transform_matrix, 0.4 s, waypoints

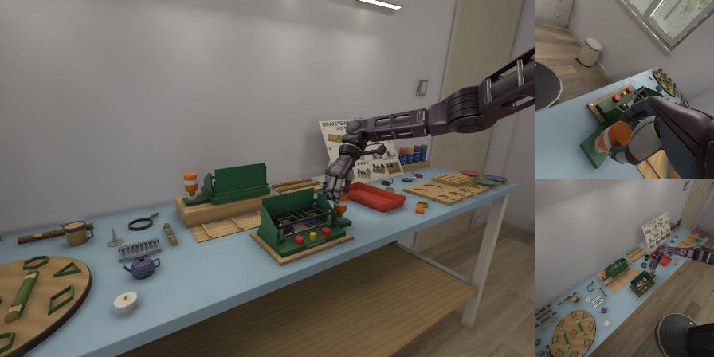R 510 -298 87, 0 0 -100, 18 98 0, 35, tips 13 16 105, 20 65 106, 5 63 105, -8 34 56, -18 33 50. Base. Camera 271 390 355, 56 -77 -29, -81 -58 -1
matrix: -0.983 0.181 0.001 0.510 0.181 0.983 0.004 -0.298 0.000 0.004 -1.000 0.087; gripper: 0.035; thumb: 0.013 0.016 0.105; index: 0.020 0.065 0.106; middle: 0.005 0.063 0.105; ring: -0.008 0.034 0.056; little: -0.018 0.033 0.050
base: 0.000 0.000 0.000

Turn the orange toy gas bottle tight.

matrix: -0.660 0.752 -0.006 0.509 0.752 0.660 -0.005 -0.300 0.000 -0.008 -1.000 0.087; gripper: 0.017; thumb: 0.014 0.031 0.102; index: 0.019 0.056 0.104; middle: 0.005 0.056 0.103; ring: -0.008 0.034 0.052; little: -0.018 0.033 0.048
